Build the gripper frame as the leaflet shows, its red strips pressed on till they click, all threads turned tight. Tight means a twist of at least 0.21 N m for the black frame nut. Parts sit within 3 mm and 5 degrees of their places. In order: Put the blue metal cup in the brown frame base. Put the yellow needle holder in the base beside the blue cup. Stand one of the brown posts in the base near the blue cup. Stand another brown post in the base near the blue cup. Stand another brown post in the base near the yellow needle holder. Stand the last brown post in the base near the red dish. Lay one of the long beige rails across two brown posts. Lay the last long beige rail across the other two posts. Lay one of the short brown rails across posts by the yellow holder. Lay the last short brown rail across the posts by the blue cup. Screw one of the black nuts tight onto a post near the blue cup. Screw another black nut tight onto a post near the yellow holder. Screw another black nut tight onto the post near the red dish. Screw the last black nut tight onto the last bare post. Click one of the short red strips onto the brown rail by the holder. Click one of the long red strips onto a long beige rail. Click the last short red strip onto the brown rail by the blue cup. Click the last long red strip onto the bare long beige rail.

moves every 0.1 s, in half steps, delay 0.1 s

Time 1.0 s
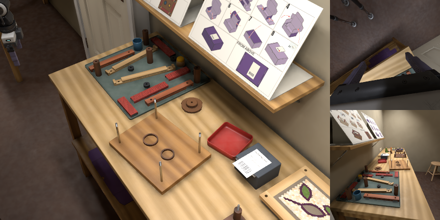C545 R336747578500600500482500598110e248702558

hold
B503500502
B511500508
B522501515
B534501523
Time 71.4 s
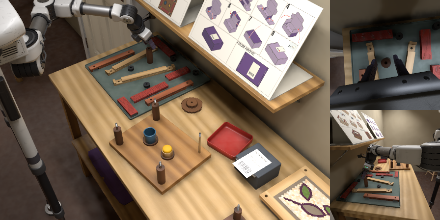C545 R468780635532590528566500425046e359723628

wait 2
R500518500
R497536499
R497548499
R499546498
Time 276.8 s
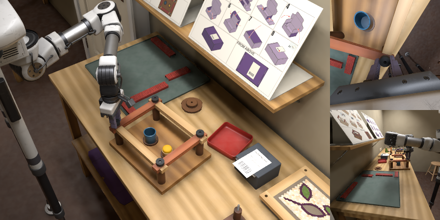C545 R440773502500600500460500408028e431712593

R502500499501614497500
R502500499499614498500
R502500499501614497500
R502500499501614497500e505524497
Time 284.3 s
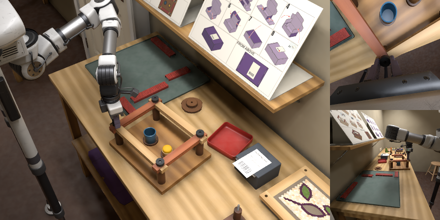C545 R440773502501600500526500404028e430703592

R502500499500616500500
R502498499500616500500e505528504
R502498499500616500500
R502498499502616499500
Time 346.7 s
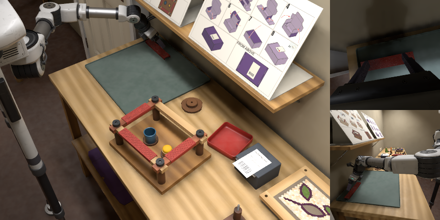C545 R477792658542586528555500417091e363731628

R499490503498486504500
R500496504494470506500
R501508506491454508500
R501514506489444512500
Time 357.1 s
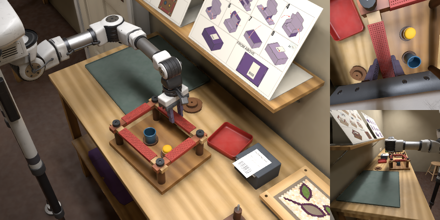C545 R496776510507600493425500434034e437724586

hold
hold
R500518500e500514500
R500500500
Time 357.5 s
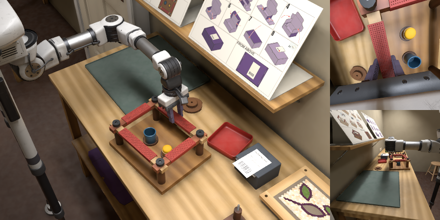C545 R496776510508599493425501434034e437724586

R500494500
hold
hold
R500494500501500502536
hold
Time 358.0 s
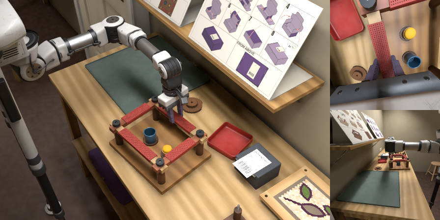C545 R496776510507599493425501434034e437725586

hold
hold
hold
hold
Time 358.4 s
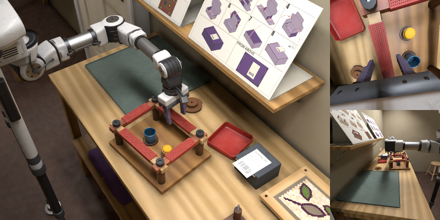C545 R496775510507600493425501434070e437724586

R500488500
R500466500
R500442500
R497426499
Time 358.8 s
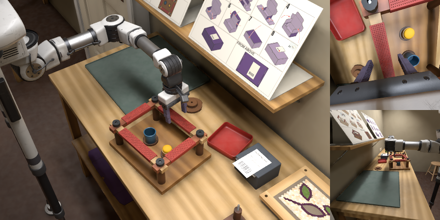C545 R496772510507600493425501434070e437723586

R488416500
R474418500
R455432500
R436448500
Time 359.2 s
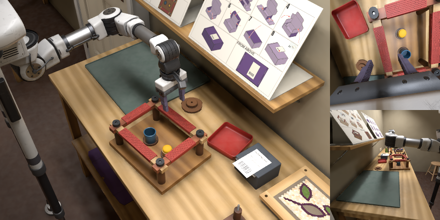C545 R494756510507600493425501434070e437714586

R432468500
R443484500
R464496499
R483500499
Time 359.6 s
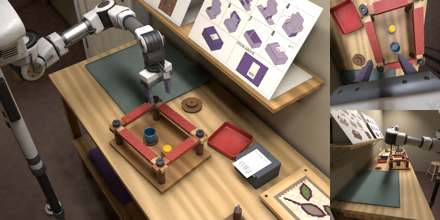C545 R481748510507600493425501434070e432710591

hold
hold
hold
hold
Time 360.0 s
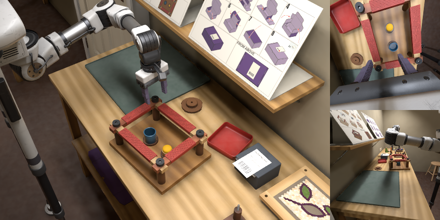C545 R479748510507600493425501434070e432710591

hold
hold
hold
hold
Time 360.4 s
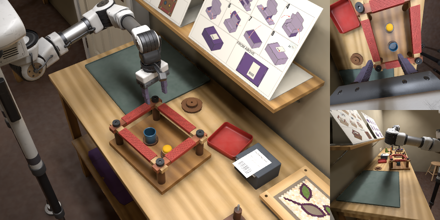C545 R479748510507600493425501434070e432710591

hold
hold
hold
hold
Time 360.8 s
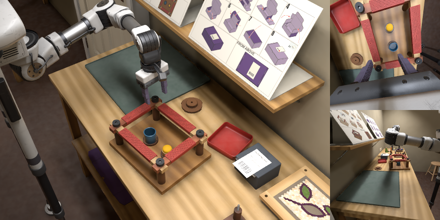C545 R479748510507600493425501434070e432710591

done
